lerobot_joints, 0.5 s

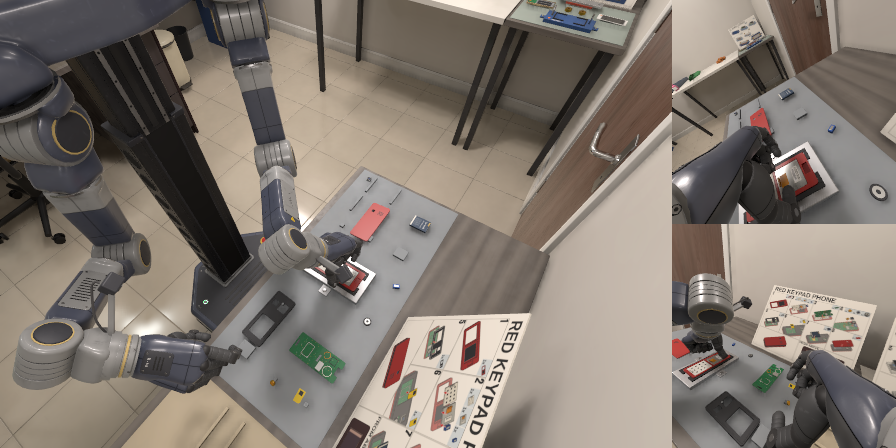R joints 63 14 -24 107 62 -97 -23, 420 -267 137, 6 53 -85, 95 22 21, 29, tips 16 16 107, 16 77 108, 6 43 74, -10 40 66, -21 40 59. L joints -38 39 -6 61 -34 -115 125, 490 17 39, 20 0 -98, 0 -100 0, 27, tips 16 -18 107, 16 -76 107, 6 -43 74, -10 -41 64, -22 -40 58. Torso joints 615. Base. Camera 685 -276 736, -34 45 -82, 81 58 -2
{"right_j1.pos": 63.4, "right_j2.pos": 14.3, "right_j3.pos": -24.1, "right_j4.pos": 106.7, "right_j5.pos": 62.2, "right_j6.pos": -97.2, "right_j7.pos": -23.2, "right_grip.pos": 31, "right_thumb_x.pos": 16.2, "right_thumb_y.pos": 15.8, "right_thumb_z.pos": 107.1, "right_index_x.pos": 16.4, "right_index_y.pos": 77.2, "right_index_z.pos": 107.9, "right_middle_x.pos": 6.5, "right_middle_y.pos": 43.2, "right_middle_z.pos": 73.9, "right_ring_x.pos": -10.3, "right_ring_y.pos": 40.5, "right_ring_z.pos": 65.9, "right_little_x.pos": -21.3, "right_little_y.pos": 39.6, "right_little_z.pos": 59.0, "left_j1.pos": -37.8, "left_j2.pos": 39.4, "left_j3.pos": -5.8, "left_j4.pos": 61.1, "left_j5.pos": -33.6, "left_j6.pos": -115.2, "left_j7.pos": 125.0, "left_grip.pos": 28, "left_thumb_x.pos": 16.1, "left_thumb_y.pos": -17.6, "left_thumb_z.pos": 106.7, "left_index_x.pos": 16.2, "left_index_y.pos": -75.6, "left_index_z.pos": 107.3, "left_middle_x.pos": 6.1, "left_middle_y.pos": -43.4, "left_middle_z.pos": 73.8, "left_ring_x.pos": -9.9, "left_ring_y.pos": -41.3, "left_ring_z.pos": 64.5, "left_little_x.pos": -21.8, "left_little_y.pos": -39.6, "left_little_z.pos": 57.6, "t1.pos": 614.6, "forward.pos": 0.0, "left.pos": 0.0, "turn_left.pos": 0.0}

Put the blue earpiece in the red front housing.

{"right_j1.pos": 60.0, "right_j2.pos": 13.4, "right_j3.pos": -26.3, "right_j4.pos": 108.5, "right_j5.pos": 58.4, "right_j6.pos": -93.8, "right_j7.pos": -21.4, "right_grip.pos": 12, "right_thumb_x.pos": 17.1, "right_thumb_y.pos": 28.1, "right_thumb_z.pos": 106.1, "right_index_x.pos": 17.4, "right_index_y.pos": 65.2, "right_index_z.pos": 107.9, "right_middle_x.pos": 6.5, "right_middle_y.pos": 43.5, "right_middle_z.pos": 73.6, "right_ring_x.pos": -10.3, "right_ring_y.pos": 40.7, "right_ring_z.pos": 65.7, "right_little_x.pos": -21.7, "right_little_y.pos": 39.7, "right_little_z.pos": 58.3, "left_j1.pos": -34.5, "left_j2.pos": 28.9, "left_j3.pos": -9.1, "left_j4.pos": 81.9, "left_j5.pos": -39.7, "left_j6.pos": -111.7, "left_j7.pos": 105.8, "left_grip.pos": 29, "left_thumb_x.pos": 16.1, "left_thumb_y.pos": -17.5, "left_thumb_z.pos": 106.7, "left_index_x.pos": 16.2, "left_index_y.pos": -75.6, "left_index_z.pos": 107.2, "left_middle_x.pos": 6.1, "left_middle_y.pos": -43.4, "left_middle_z.pos": 74.4, "left_ring_x.pos": -9.8, "left_ring_y.pos": -40.5, "left_ring_z.pos": 66.1, "left_little_x.pos": -20.8, "left_little_y.pos": -39.6, "left_little_z.pos": 58.9, "t1.pos": 614.2, "forward.pos": -0.1, "left.pos": -0.1, "turn_left.pos": 0.0}
